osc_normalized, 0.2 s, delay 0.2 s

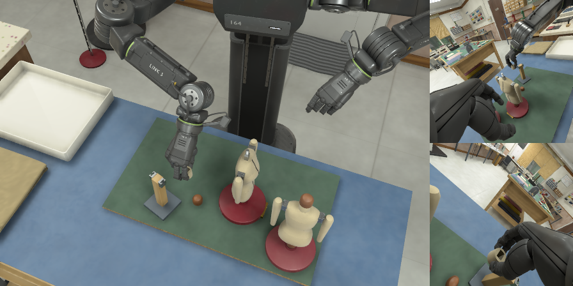R 605 -99 213, 1 0 -100, 98 -22 1, 18, tips 13 23 104, 20 54 105, 5 53 105, -8 34 48, -18 34 44. L 433 189 344, -18 -26 -95, -82 57 0, 24, tips 12 -14 104, 13 -64 106, 5 -37 62, -8 -34 56, -18 -33 50. Base. Camera 1163 91 1149, -57 -12 -81, -20 98 0

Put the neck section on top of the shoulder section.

[-0.113, 0.142, 0.264, 0.000, -0.001, 0.061, 0.92, 0.000, 0.000, 0.000, 0.000, 0.000, 0.000, 0.001, 0.004, 0.006, 0.000, 0.005, -0.007, -0.002, 0.006, -0.006, 0.000, 0.000, 0.000, 0.000, 0.000, 0.000, 0.39, 0.000, 0.000, 0.000, 0.000, 0.000, 0.000, 0.000, 0.000, 0.000, 0.000, 0.000, 0.000, 0.000, 0.000, 0.000, 0.000, 0.000, 0.000]
